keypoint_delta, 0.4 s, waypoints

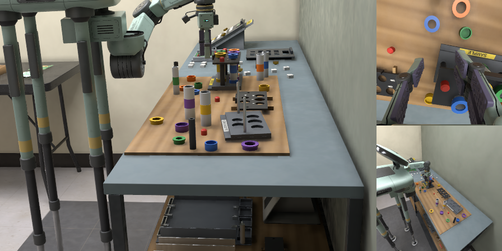R 52 340 1909, 0 100 0, -6 0 100, 48. Base. Camera 502, -1 31 95, 100 5 0

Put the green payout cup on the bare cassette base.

R466588567501500507500499497 B500500500
